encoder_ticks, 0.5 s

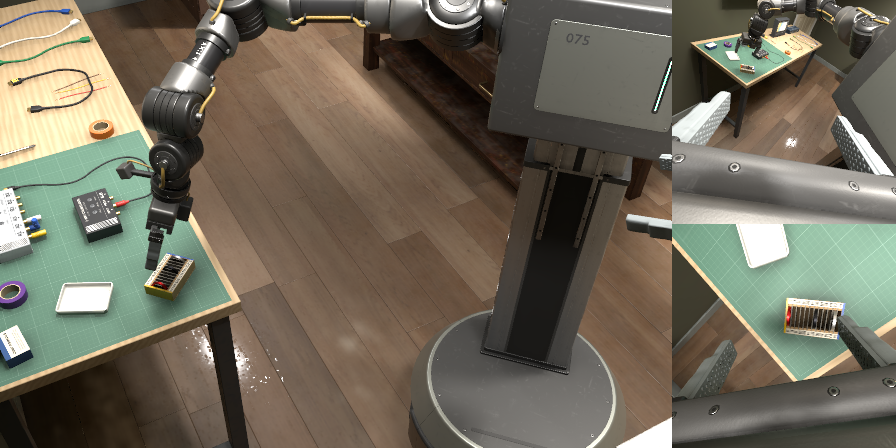R joints 55 87 -79 86 -56 -14 -18, 376 -725 892, 17 -25 -95, -95 -29 -10, 110. L joints 95 48 -81 116 -27 41 -87, 422 65 1268, -30 -90 -32, -95 28 13, 110. Torso joints 799. Camera 1246 -91 1919, -69 -22 -69, -31 95 0
2679,3038,1147,3026,1414,1884,1838,110,3125,2596,1131,3373,1738,2517,1056,110,799

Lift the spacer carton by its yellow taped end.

2561,2957,1209,2947,1363,1788,2028,110,3124,2596,1130,3373,1738,2517,1054,110,800
